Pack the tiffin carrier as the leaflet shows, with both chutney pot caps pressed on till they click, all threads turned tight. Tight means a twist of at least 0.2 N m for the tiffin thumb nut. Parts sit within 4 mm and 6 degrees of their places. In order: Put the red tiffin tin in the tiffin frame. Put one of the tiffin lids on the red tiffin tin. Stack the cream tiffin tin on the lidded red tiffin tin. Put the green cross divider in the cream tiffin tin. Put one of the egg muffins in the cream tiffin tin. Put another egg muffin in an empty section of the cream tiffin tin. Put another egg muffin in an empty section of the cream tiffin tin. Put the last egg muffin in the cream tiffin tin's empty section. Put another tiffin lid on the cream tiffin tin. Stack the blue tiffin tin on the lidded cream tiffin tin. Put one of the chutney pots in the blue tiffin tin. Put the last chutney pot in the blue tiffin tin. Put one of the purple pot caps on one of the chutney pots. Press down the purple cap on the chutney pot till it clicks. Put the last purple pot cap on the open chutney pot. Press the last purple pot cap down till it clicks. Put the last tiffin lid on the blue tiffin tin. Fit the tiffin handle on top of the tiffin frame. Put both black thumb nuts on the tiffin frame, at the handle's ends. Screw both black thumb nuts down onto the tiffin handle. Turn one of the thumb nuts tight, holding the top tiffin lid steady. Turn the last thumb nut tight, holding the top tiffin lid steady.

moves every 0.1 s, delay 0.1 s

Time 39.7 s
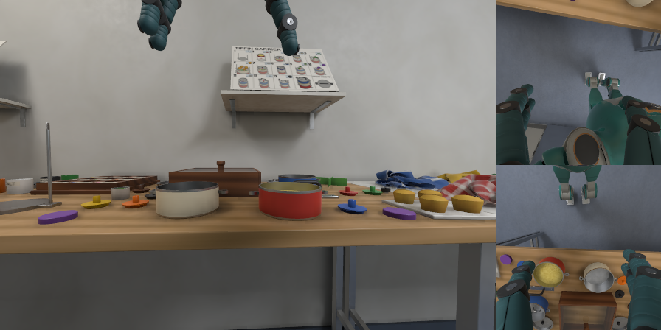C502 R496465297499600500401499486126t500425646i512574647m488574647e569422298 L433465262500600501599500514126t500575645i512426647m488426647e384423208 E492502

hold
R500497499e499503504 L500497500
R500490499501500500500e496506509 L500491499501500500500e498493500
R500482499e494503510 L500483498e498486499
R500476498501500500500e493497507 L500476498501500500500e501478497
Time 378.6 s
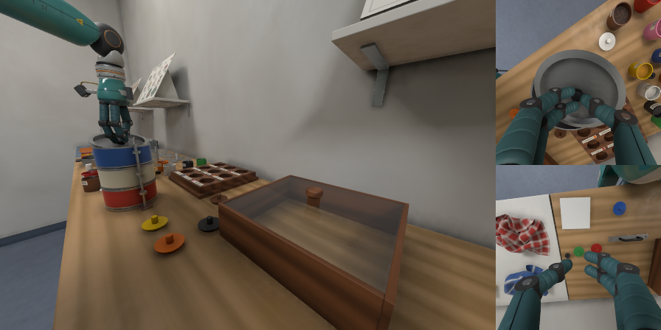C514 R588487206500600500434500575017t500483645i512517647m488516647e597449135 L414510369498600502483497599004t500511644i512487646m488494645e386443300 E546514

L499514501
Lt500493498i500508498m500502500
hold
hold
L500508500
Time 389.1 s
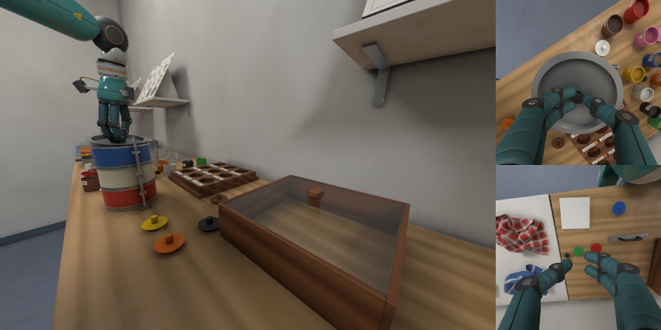C514 R587486205500600500434500575017t500483645i512517647m488516647e597449134 L415509367488599508484490598008t500514645i512489646m488489646e386441297 E546514

L502496500496500492500
L503497501497500494500
L503498501498500497500
hold
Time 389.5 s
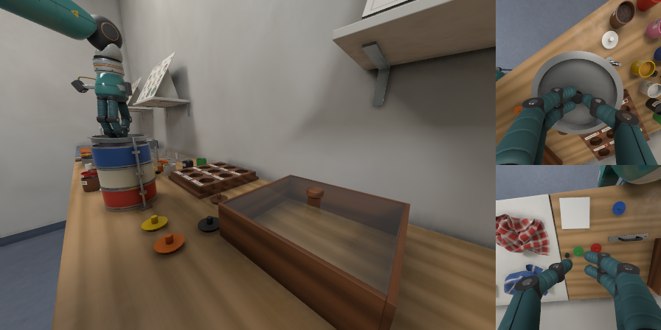C514 R587486205500600500434500575017t500483645i512517647m488516647e597449134 L416508367499600502483498599008t500514645i512489646m488489646e386442298 E546514

hold
hold
L501501500
L501502500501500501500
L500502500503500503500
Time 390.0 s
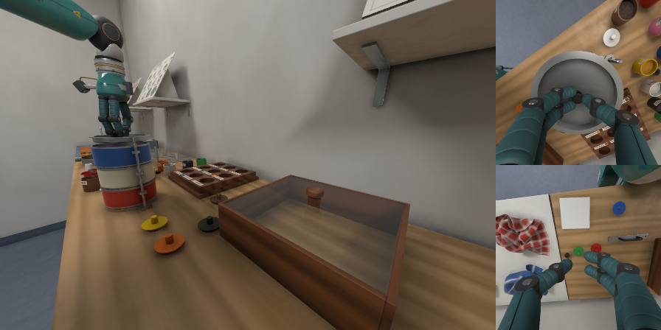C514 R587486205500600500434500575017t500483645i512517647m488516647e597449134 L416508367500600501483499599008t500514645i512489646m488489646e386442298 E546514

L500501500504500503500
L500500500504500503500
L500500500503500502500
L500503500
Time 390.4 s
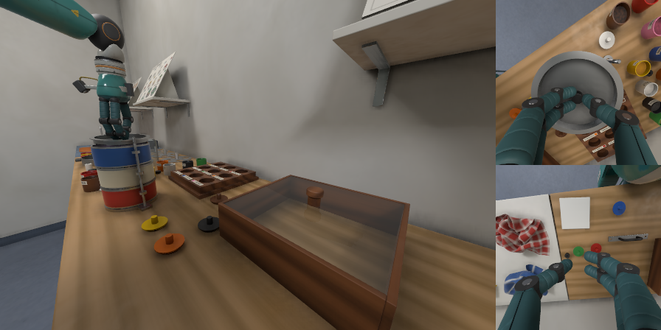C514 R587486205500600500434500575017t500483645i512517647m488516647e597449134 L416508367495600507484493598008t500514645i512489646m488489646e385441297 E546514

L500506500
L501505498
L503503497
L502503498499500499500i500507497
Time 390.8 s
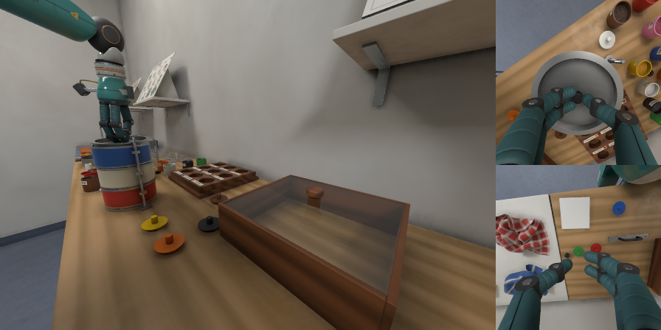C514 R587486206500600500434500575017t500483645i512517647m488516647e597449134 L416510366495600507484492598008t500514645i512489647m488490646e385441297 E546514

L501505500497500498500
L500507501496500497500
L500507501496500497500
L500507501496500498500
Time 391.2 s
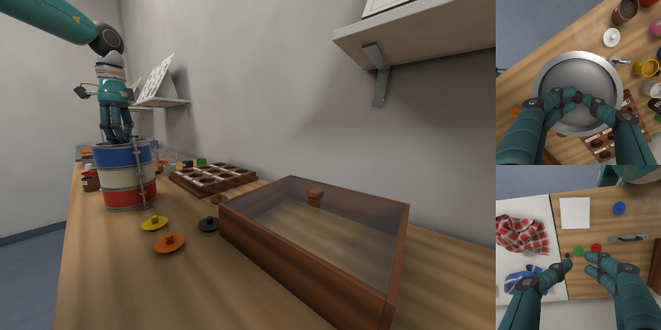C514 R587487205500600500434500575017t500483645i512517647m488516647e597449135 L417512366499600503483497599007t500514645i512489646m488490646e385442298 E546514

L500503502
hold
hold
Lt500496499i500503499m500503499
Lt500499500i500500501m500500501
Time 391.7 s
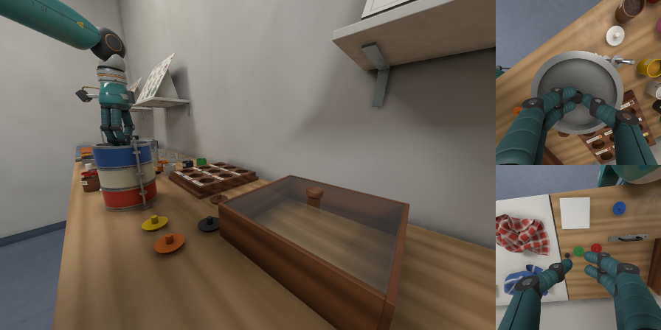C514 R587487205500600500434500575017t500483645i512517647m488516647e597449135 L417513367500600501483499599009t500514645i512488647m488489647e386443299 E546514

Lt500502500i500499500m500498500
Lt500503500i500498500m500497500
L500503500t500504500i500496500m500496500
Lt500509500i500491500m500490500
Lt500512500i500488500m500487500
Lt500512501i500488501m500487501
Lt500509501i500490501m500489501
